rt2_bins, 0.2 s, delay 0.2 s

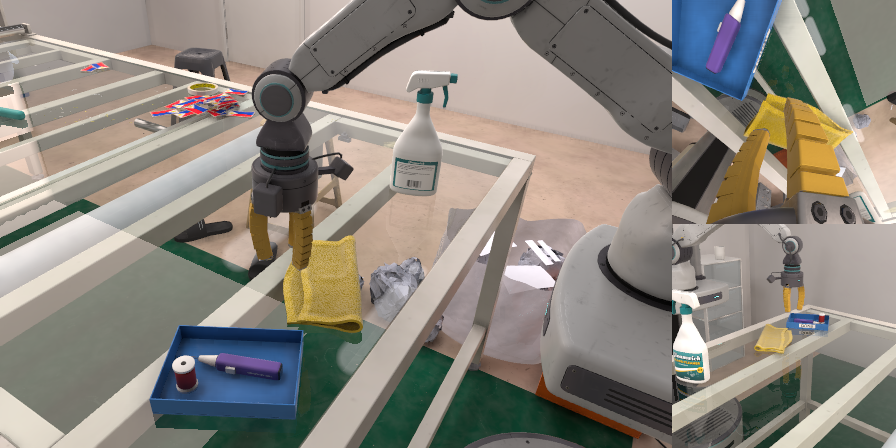R 529 188 890, 1 0 -100, 95 -31 0, 40. Camera 164 684 1338, 42 -73 -54, -86 -51 3

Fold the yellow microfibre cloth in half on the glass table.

0 132 125 135 129 127 128 51
